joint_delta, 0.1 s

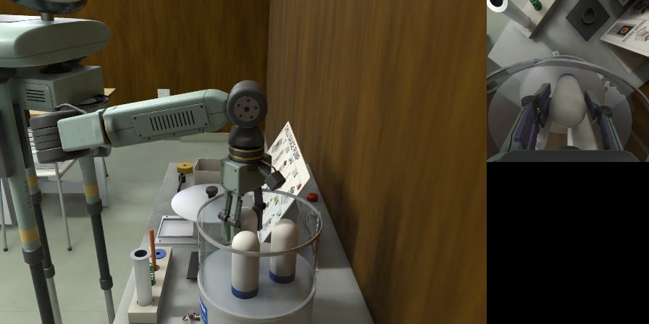R joints 66 109 -82 77 -73 102 43, 742 -246 236, 0 0 -100, 49 87 0, 57. Torso joints 618. Base. Camera 930 -914 670, -25 88 -39, 96 28 2

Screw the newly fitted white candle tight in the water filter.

R501501500501501500504481 B500500500
